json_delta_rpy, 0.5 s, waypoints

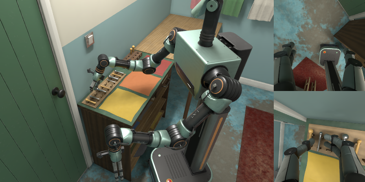R 610 -373 892, 41 5 -91, -45 -86 -26, 24, tips 0 -21 146, 12 20 147, -12 20 146. L 545 237 894, 0 0 -100, 0 -100 0, 126, tips 0 75 145, 12 -74 147, -12 -74 147. Base. Camera 581 764 1828, -19 -73 -66, -97 24 1

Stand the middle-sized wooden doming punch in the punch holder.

{"right": {"position": {"x": 25.0, "y": 57.8, "z": -32.1}, "rotation": {"roll": -3.5, "pitch": 24.5, "yaw": -11.3}, "thumb": {"thumb_x": 0.0, "thumb_y": -0.5, "thumb_z": -0.4}, "index": {"index_x": 0.0, "index_y": 0.3, "index_z": 0.1}, "middle": {"middle_x": 0.0, "middle_y": 0.0, "middle_z": 0.2}}, "left": {"position": {"x": 0.0, "y": 0.3, "z": -0.2}, "rotation": {"roll": -0.1, "pitch": 0.0, "yaw": 0.0}}, "base": {"forward": 0.0, "left": 0.1, "turn_left": 0.0}}
